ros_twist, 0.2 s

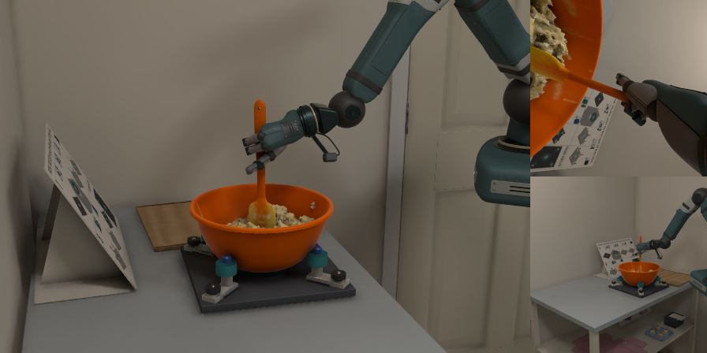R 597 361 255, 92 -2 -38, 8 99 12, 0, tips 60 98 79, 22 45 55, 5 45 53. Base. Camera 28 1611 606, 36 -89 -28, -93 -38 0

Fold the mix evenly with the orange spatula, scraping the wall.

twist: {linear: {x: 0.030, y: -0.017, z: 0.153}, angular: {x: -0.02, y: 0.01, z: -0.03}}
gripper: {position: 0.000}
thumb: {thumb_x: -0.019, thumb_y: 0.009, thumb_z: -0.003}
index: {index_x: 0.000, index_y: 0.000, index_z: 0.000}
middle: {middle_x: 0.000, middle_y: 0.000, middle_z: 0.000}
cmd_vel: {linear: {x: 0.000, y: 0.000}, angular: {z: 0.00}}
